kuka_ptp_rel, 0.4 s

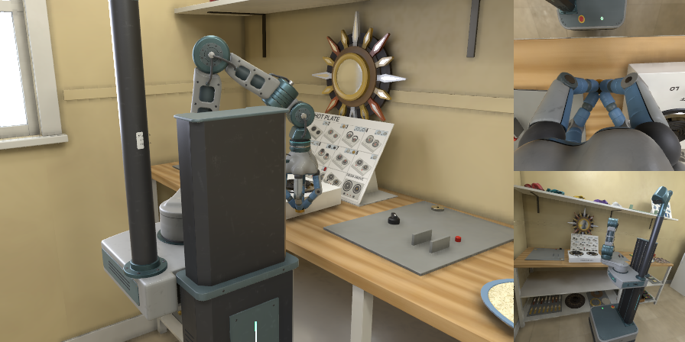R joints 40 78 1 130 0 48 -72, 53 -355 77, 0 -1 -100, 69 -73 0, 9, tips 0 -15 154, 14 0 154, 0 14 154, -14 0 154. Torso joints 588. Base. Camera -911 479 505, 79 -56 -25, -58 -81 -2

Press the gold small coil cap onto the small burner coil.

PTP_REL {A1 -3.99, A2 -12.20, A3 5.66, A4 -13.07, A5 0.07, A6 7.69, A7 15.05}
GRIP(0.0)
